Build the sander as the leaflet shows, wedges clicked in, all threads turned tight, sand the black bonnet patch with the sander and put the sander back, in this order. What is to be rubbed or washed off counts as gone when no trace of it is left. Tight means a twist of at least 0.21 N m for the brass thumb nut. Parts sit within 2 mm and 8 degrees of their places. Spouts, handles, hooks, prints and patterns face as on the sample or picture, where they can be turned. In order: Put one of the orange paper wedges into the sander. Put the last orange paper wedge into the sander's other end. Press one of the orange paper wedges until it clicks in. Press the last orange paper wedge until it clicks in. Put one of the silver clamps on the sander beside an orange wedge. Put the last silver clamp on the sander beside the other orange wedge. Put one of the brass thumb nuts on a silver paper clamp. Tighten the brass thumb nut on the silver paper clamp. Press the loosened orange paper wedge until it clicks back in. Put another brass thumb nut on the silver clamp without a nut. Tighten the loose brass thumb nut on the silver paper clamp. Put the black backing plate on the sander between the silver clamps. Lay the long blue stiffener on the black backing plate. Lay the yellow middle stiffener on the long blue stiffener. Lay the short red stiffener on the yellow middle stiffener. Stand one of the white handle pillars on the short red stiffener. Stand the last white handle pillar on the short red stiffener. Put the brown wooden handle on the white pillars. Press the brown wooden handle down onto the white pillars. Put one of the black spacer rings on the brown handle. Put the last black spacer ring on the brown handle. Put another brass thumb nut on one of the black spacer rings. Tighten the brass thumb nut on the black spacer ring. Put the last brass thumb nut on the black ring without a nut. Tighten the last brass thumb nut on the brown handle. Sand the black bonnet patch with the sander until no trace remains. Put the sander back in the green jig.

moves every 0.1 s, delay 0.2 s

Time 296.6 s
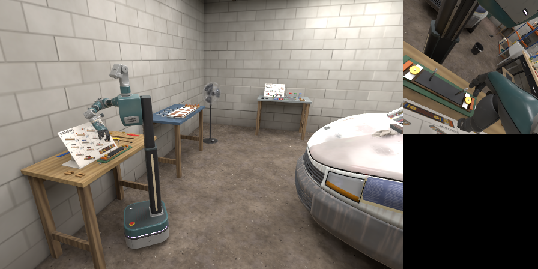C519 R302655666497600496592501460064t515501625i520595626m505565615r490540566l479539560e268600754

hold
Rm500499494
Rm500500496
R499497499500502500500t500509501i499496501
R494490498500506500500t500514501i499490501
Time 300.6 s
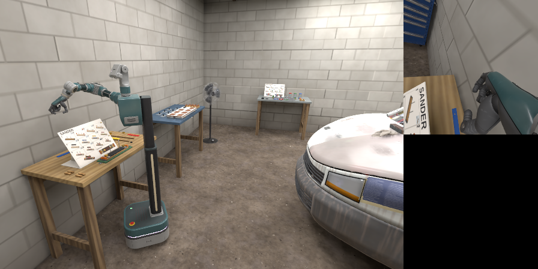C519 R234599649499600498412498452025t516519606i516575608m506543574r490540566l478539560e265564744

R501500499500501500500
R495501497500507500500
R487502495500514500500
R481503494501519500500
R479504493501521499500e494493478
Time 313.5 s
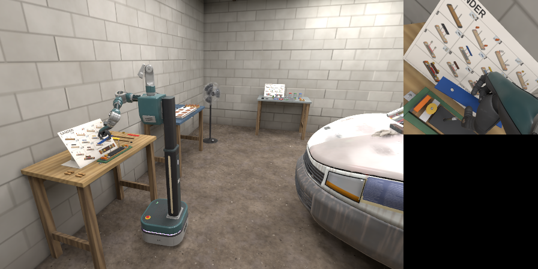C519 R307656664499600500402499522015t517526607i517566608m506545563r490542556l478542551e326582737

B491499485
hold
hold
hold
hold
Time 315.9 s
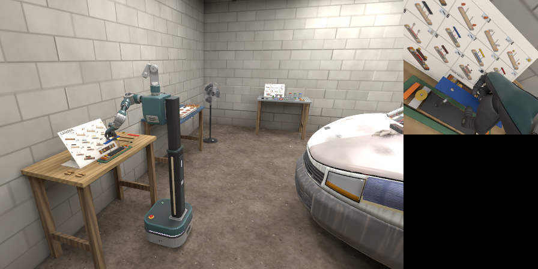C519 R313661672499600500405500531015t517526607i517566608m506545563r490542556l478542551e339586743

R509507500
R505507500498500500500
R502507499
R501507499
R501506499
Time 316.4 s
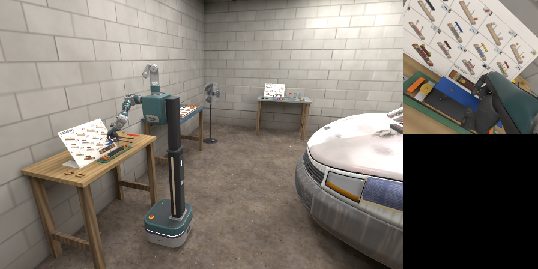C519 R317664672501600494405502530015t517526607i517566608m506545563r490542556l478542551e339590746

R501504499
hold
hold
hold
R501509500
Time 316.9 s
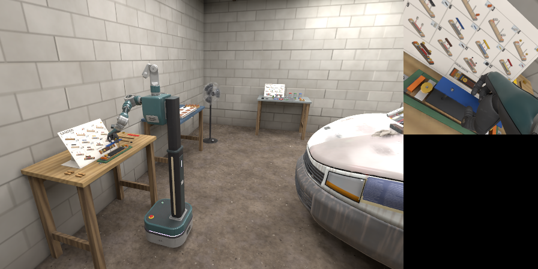C519 R317667672501600493405503531015t517526607i517566608m506545563r490542556l478542551e339592746

R501519500
R501529499e500516495
R501532499e500516493
R501531499e501518494
R501528499e504525499
R501521499e505524502
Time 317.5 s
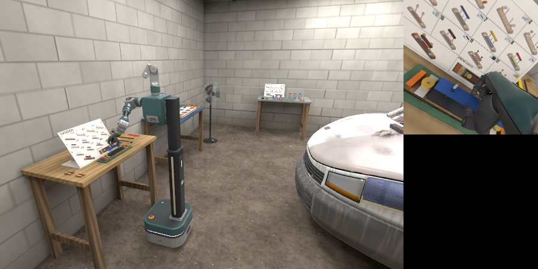C519 R317677672501600494405503531015t517526607i517566608m506545563r490542556l478542551e339597744

R501514500e505519504
Re503510502
hold
hold
hold
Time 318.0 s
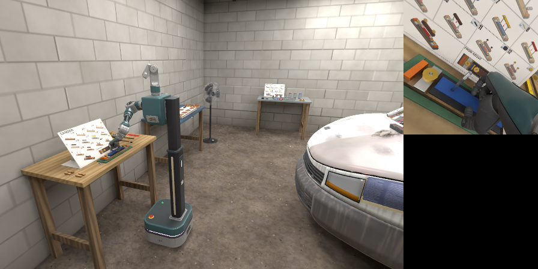C519 R317686672501600494405503530015t517526607i517566608m506545563r490542556l478542551e341607744

R501500500t500503499i501496499
Rt501500500i500499500
Rt500499500i500501500
R501500499t500498500i500502500
Rt499497500i499503500
Rt499494500i499506500m500499503r500499502l500499502
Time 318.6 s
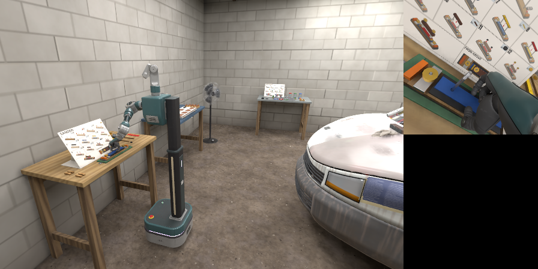C519 R317686672501600494405503530016t517525607i517567608m506545563r490542556l478542551e341607744

Rt499496499m500500506r500499504l500499503
Rt500498499m500500506r500497505l501498506
Rm500500506r500499506l500499504
Rm500499505l500500503
Rm500499504r500501503l500500502
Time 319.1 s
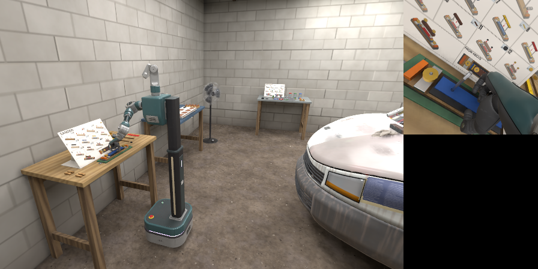C519 R317686672501600494405503530024t516520606i516573608m506545569r490540561l478540555e341607744

Rr500500502
R501494500r500500502l501500501
R501482500l501500501
R501467499
R500454499l500499501e497474507
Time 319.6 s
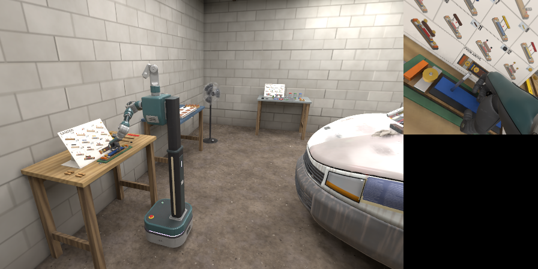C519 R317685672501600494405503530024t516520606i516573608m506544574r490540566l479540558e341606745

R500448499e497469507
R500447499e498468507
R501454499e499473506
R501465499e500480505
R501479499e500488502
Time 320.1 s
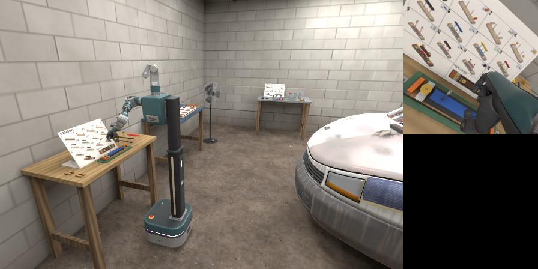C519 R317662672500600493405502531024t516520606i516573608m506544574r490540566l478539559e340594748

R500490499
hold
hold
hold
B501501500
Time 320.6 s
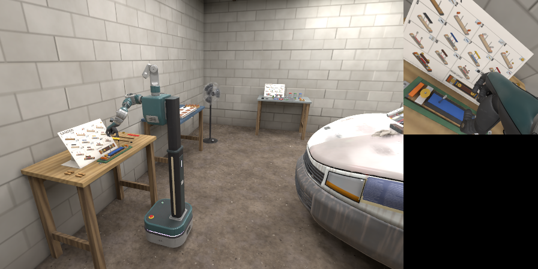C519 R317654672501600493405503531024t516520606i516573608m506544574r490540566l478539559e340588749

B505509500
B512522500
B518535500
B520539501
B516532501
B509517501
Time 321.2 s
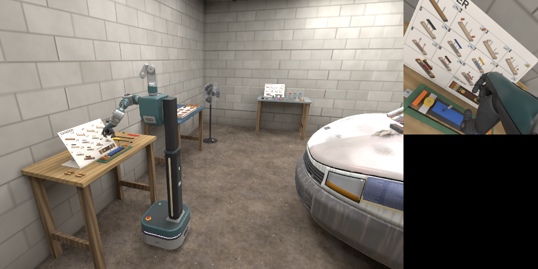C519 R310654665500600493405503531024t516520606i516573608m506544574r490540566l478539559e334588743

hold
hold
hold
hold
hold
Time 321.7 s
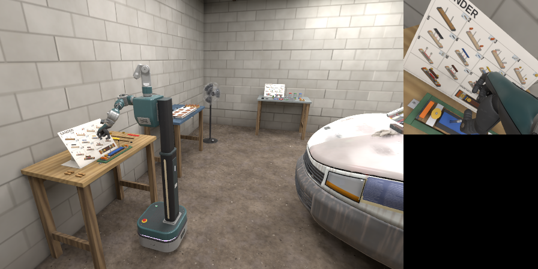C519 R305654660500600493405502531024t516520606i516573608m506544574r490540566l478539559e327588736

hold
hold
R502499500
hold
hold
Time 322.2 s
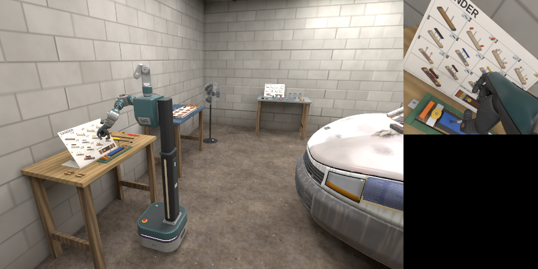C519 R305654659501600494405503530024t516520606i516573608m506544574r490540566l478539559e327588736

Rt500500501i500501501m500500501
Rt501497507i500507509m499501509
Rt503486515i501519516m498512532
Rt501476516i503527514m499533546
R501500499t498474508i505522505m501554537
Ri506510499m502548517
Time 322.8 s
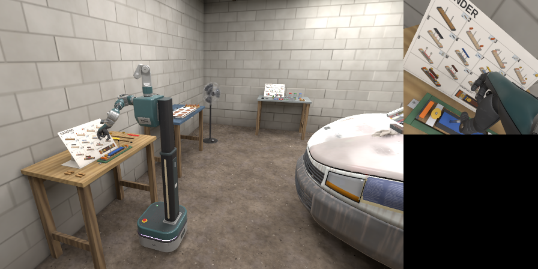C519 R305654659501600493405503530043t519511619i516589623m505549598r490540566l478539559e327588736

Rt498492499i505503499m501529503
Rm500512500
hold
hold
R505500511500496500500t500510501i500496500m500494499
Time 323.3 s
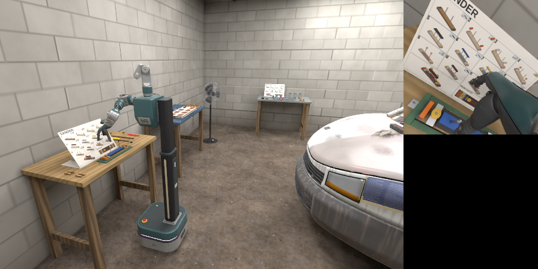C519 R305654659501600493405503530096t515488623i524603625m506605626r490540566l478539559e327588736

R510500524500492501500t500511501i500490500m500489499
R516500540500487501500t499512501m500489500
R519499549500483501500t499512500i500495498m500488500e531489562
R521499555500481501500t500512500i500493499m500488500e543486569
R522499556499481501500t500512500i500488500m500488500e554485569
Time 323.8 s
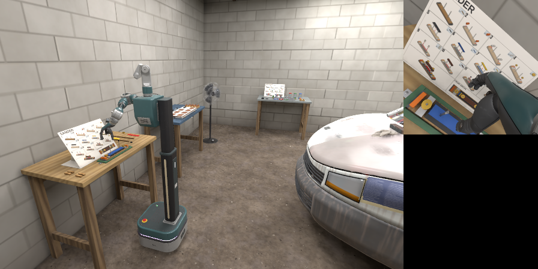C519 R309654670501600494402502518077t515501625i524592626m506594625r490540566l478539559e332587747

R523501555500481501500t500511500i500487500m500488500e564489568
R522499555500481501500t500499500i500499500m501500500e573489560
R521500555501481501500t500504500i500499500m500498500r500500499l500500499e580489553
R518500555501481501500t500500499i500497500m500497500r500499500l501500500e584489543
R511501556502480501500t500504500r500500501e582495532
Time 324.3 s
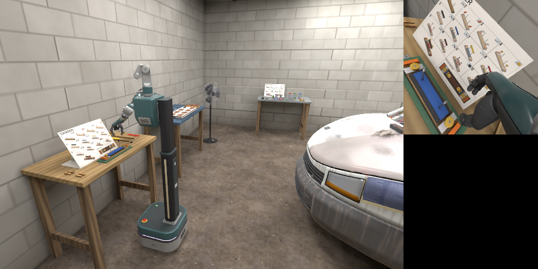C519 R320654699501600494401500485052t515514625i524581625m506581625r490540566l478539559e359581780

R502502555502480501500t500503500i500495500m500496500l500500501e573500522
R487504552501481501500t500504500i500499500m500499500r500500499e550502512
R473506546501481501500t500501500i500498500m500499500r500500499e520498504
R459507538502481501500t500502500i500498500m500498500e492499499
R451508530502480501500t500506499i500496499m500496499r500500498l501500498e473504495
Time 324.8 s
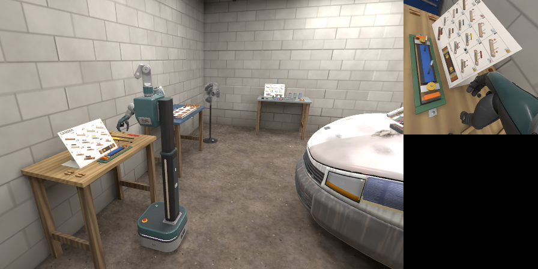C519 R321656727501600496411499454042t515519624i524576625m506576625r490540566l478539560e395579795

R447509522502480501500t500500501i500499500m501500500r500500501l501500500
R445508518502480501500t500498500i500501500m500501500r500500501
R444508516501480501500l500500501
R445509517500480501500
R452513524500480501500e457526478
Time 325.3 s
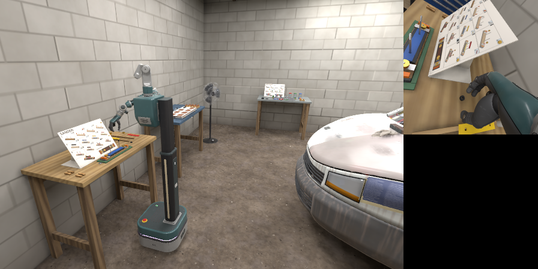C519 R295660741501600500432501427040t515519625i524574625m506574625r490540566l479539560e382582791

R463519533500481502500
R479527539500482502500
R492533538500483501500
R500532526501487501500
R501526512501491501500
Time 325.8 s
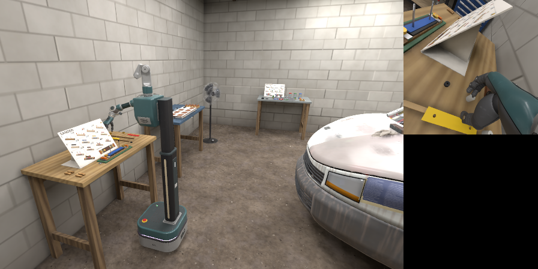C519 R276670756501600499459499409041t515519624i524575625m506574625r490540566l479539560e362595781

R501516502
hold
hold
hold
hold
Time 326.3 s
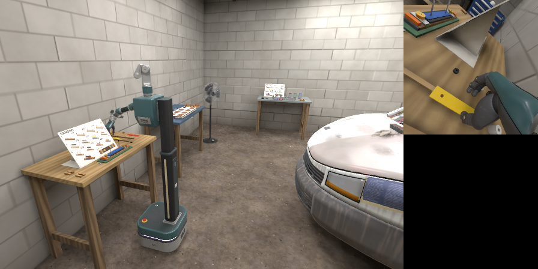C519 R276679761500600500469500405041t515519624i524575625m506574625r490540566l479539560e356604776

R501499499
hold
R501498499
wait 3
R502507500
R503514501500499500500
R503517500
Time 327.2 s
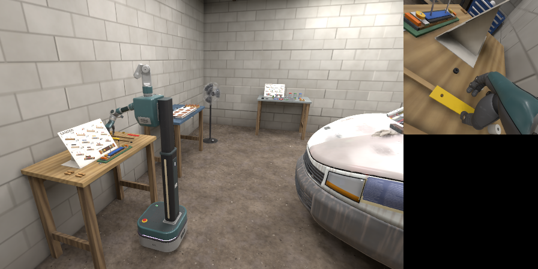C519 R276679762500600500469500405041t515519624i524575625m506574625r490540566l479539560e356604776

R502514500e494507493
R502511499
R501509499
R501505498
hold
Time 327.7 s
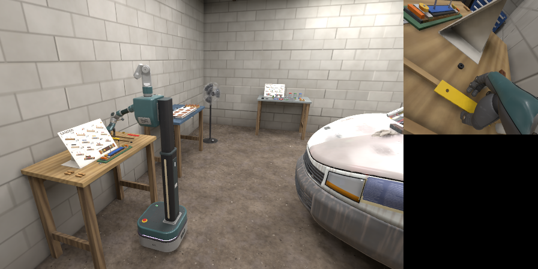C519 R277686762500600500470500405041t515519624i524575625m506574625r490540566l479539560e355607774

hold
hold
Rt500505500i500496500m500496500
hold
Rt500505500i500496500m500496500
Rt500504500i500496500m500496500
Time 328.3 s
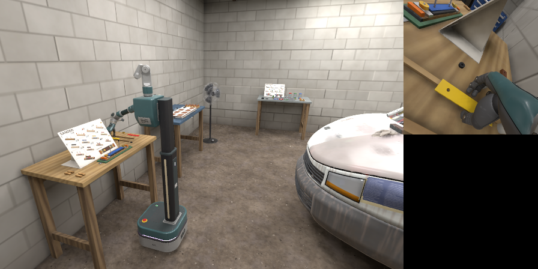C519 R277687762500600500470500405036t515521624i524573625m506572625r490540566l479539560e355608773

Rt500504500i500496500m500496500
Rt500504500i500496500m500496500
Rt500499500i500498500m500501500
Rt500504499m500499499l500500499
Rt501509498i500498499m500497499r500500497l500500498
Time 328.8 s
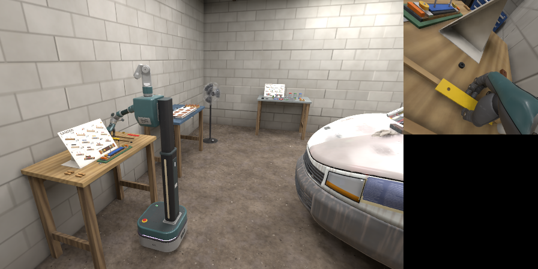C519 R277687762500600500470500405028t515525625i524568625m506568625r490540566l479539560e355608773

Rt501512497i499496499m500495499l501500497
Ri499495499r500500497
Ri499494499m500494498r500500497l501501497
Rr500500497
Rr500500497l500500498
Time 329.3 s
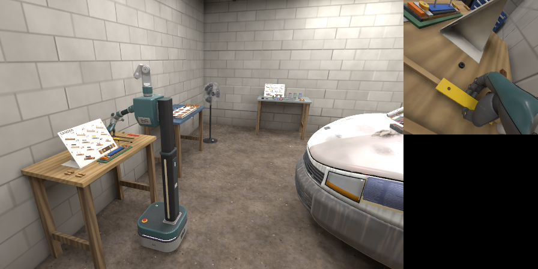C519 R277687762500600500470500405026t515527624i523568625m506568625r490540563l479539557e355608773

Rr500500497l500500498
R501497499
R501486499500498500500r500501498l500501498
R502473498500495500500
R508459496501490501500
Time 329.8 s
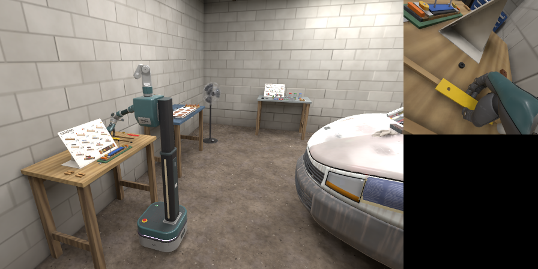C519 R277687762500600500470500405026t515527624i523567625m506567625r490540559l479540553e355608773

R517452494501485500500r499501499l500501499e511473514
R531453490500483500500e519471520
R542461486500482500500e525474522
R551472483500482500500r500501499l500501499
R555480482500481499500
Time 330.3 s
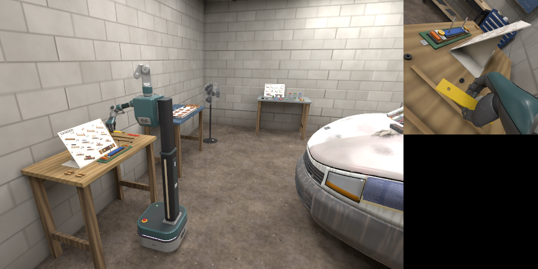C519 R285667760500600500491500400026t515527624i523567625m506567625r490541557l478541552e360597780

R557486482499481499500
R557488481499482499500e533492515
R557489480500482499500e532490513
R557489479500482499500
R555490475500481499500
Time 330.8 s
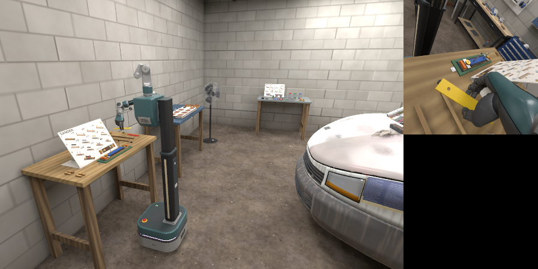C519 R312658752499600500522500402026t515527624i523567625m506567625r490542556l478542551e378590790

R550490469499481500500
R541491459500481500500e504497501
R530493450500482499500e487496497
R515495443500482499500e467499490
R503497440499482499500e452501483
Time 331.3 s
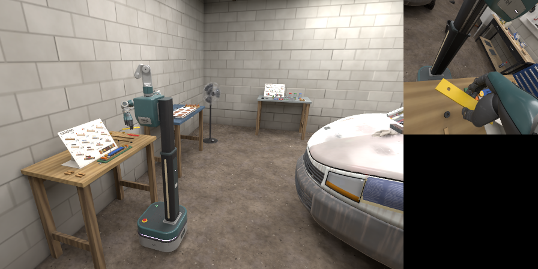C519 R336653736499600501552501415026t515527624i523567625m506567625r490542556l478542551e389588794

R492497440499482499500e443501476
R486499442500482499500e438501468
R482499442500482500500
R482500442500482501500
R482499442499482500500e447505451
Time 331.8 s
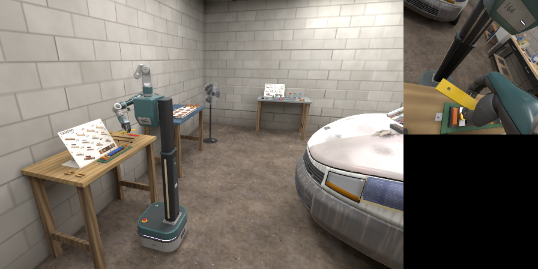C519 R334653708501600501576500435026t515527624i523567625m506567625r490542556l478542551e364587784

R482500443499482500500e451503446
R482501445499483500500e457502444
R485504449500484501500
R489509465500488501500
R495515481500493501500
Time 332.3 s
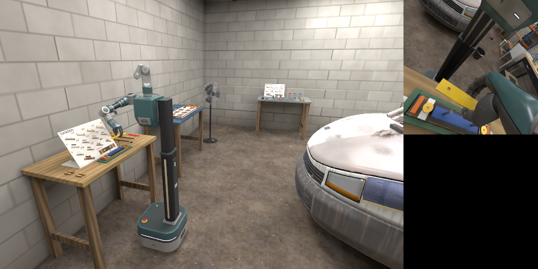C519 R324653680501600500592499461026t515527624i523567625m506567625r490542556l478542551e338589758

R499513495
hold
hold
R501500499
hold
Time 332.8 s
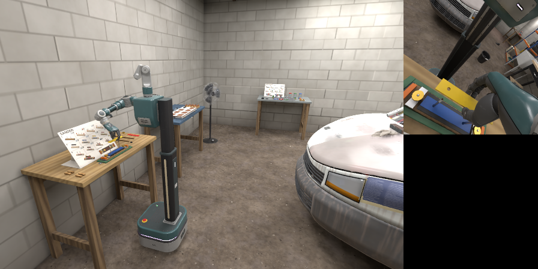C519 R322657673500600500595500469026t515527624i523567625m506567625r490542556l478542551e332593747

hold
hold
R501500499
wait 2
R495505499500500499500
R491509499500500497500e498505493
R489511499500500497500
R491510499500500498500
R496510499
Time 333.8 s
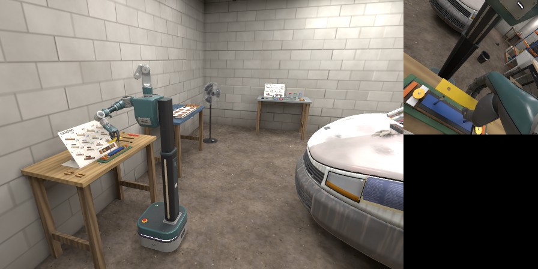C519 R320659673502600500595498469026t515527624i523567625m506567625r490542556l478542551e331594746

R499507500
R500506500
R500506499
R501505498
hold
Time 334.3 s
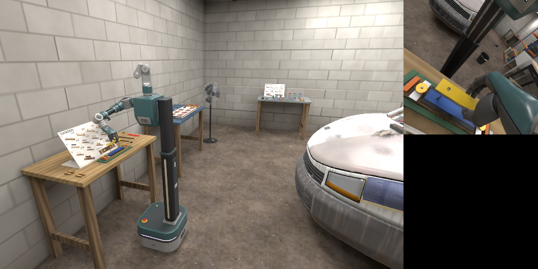C519 R318664673504600500595497469026t515527624i523567625m506567625r490542556l478542551e331597744

R501500499
hold
hold
R501508499
R501518499
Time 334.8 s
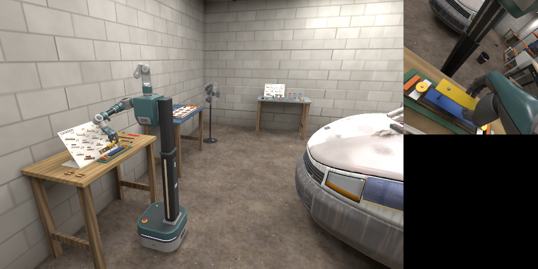C519 R318665673504600500595497469026t515527624i523567625m506567625r490542556l478542551e331598743

R501527499e500514494
R500530499e500514493
R501529498e501515494
R501526498e501514494
R501519498500500500500
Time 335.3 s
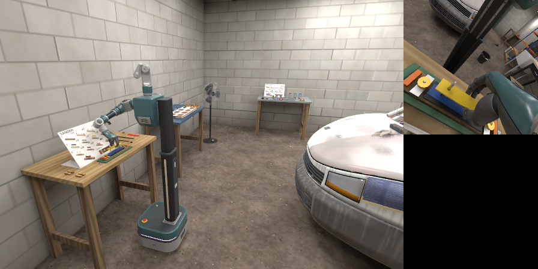C519 R318674673504600500595497469026t515527624i523567625m506567625r490542556l478542551e331602742

R501512499t500509498i500494498r500501500
R501505499
hold
hold
Rt500505499i500497499m500497499
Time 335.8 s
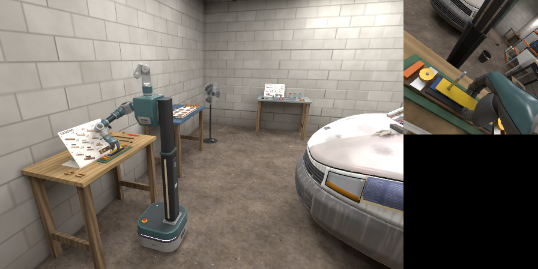C519 R318682673504600500595496469026t516527624i524567625m507567625r490543556l478542551e331607740

Rt500499500i499500500m500499500
Ri500501500m500501500
Rt500498500i500501500m500502500
Rt500497500i500502500m500502500
R501502499t500496501i500503500m500503500
Rt500495501
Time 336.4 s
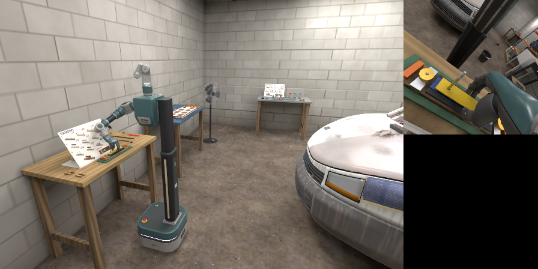C519 R318682673503600500595497469028t516526624i524569625m507569625r490543556l478542551e331607740

Rt499494501
Rt499494501
Rt499493501
hold
Rt499493501
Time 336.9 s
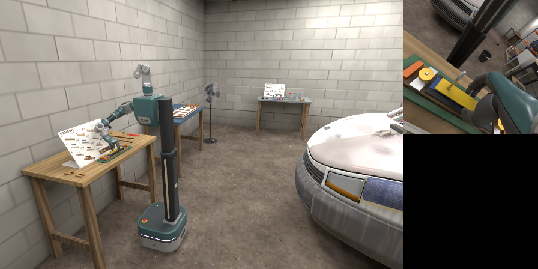C519 R318682673504600500595497469032t516525624i524572625m507572625r490543556l478542551e331607740

R500497500t499492501
R500488500
R500475500t499498500m500501500r500499502l500499501
R501463500t500503500i500501500r500497503l500499503e498480507
R501456499r500498506l500499504e498476507
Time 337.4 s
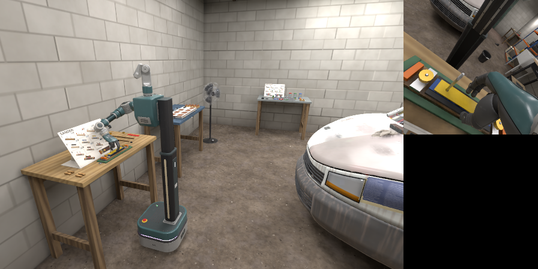C519 R318680673504600500595497469040t515517625i524572625m507572625r490543556l478542551e331606740

R501452499r500499505l501497504e498474506
R501457499r500499504l501498505e499478505
R501466500r500500502e500482505
R501479499r500500502e499488501
Rr500500502l500500502e499495499
